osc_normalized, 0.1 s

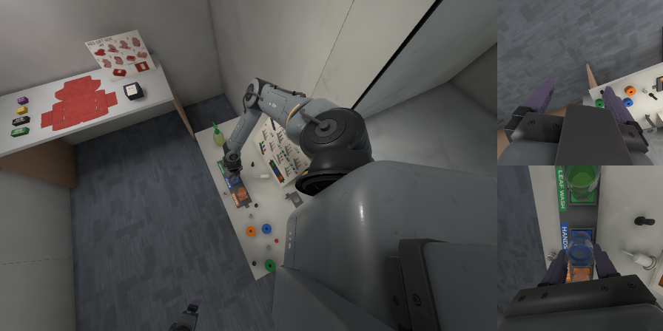R 324 -399 124, 8 -4 -100, -69 -72 -3, 49. L 315 235 314, 0 0 -100, 0 -100 0, 94. Base. Head -80 66. Camera 170 -59 1073, 7 -40 -91, -98 -18 0

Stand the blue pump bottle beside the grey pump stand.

[0.000, 0.000, 0.000, 0.000, 0.000, 0.000, -0.36, 0.000, 0.000, 0.000, 0.000, 0.000, 0.000, -1.00, 0.000, 0.000, 0.000, 0.000, 0.000]
